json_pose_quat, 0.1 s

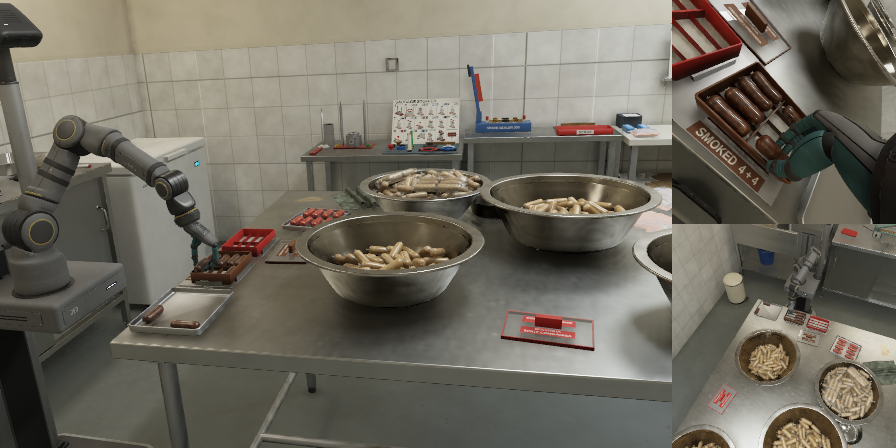R 475 92 902, -29 -1 -96, 96 3 -29, 18, tips 13 23 105, 18 53 106, 3 54 105. Base. Camera 1177 -1162 1433, -25 92 -30, 97 25 -6
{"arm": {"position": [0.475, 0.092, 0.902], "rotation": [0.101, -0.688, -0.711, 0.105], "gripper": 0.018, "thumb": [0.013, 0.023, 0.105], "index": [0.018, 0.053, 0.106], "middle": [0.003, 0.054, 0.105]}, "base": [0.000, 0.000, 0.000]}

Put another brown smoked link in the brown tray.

{"arm": {"position": [0.475, 0.092, 0.901], "gripper": 0.020, "thumb": [0.013, 0.022, 0.105], "index": [0.018, 0.055, 0.106], "middle": [0.003, 0.056, 0.105]}}
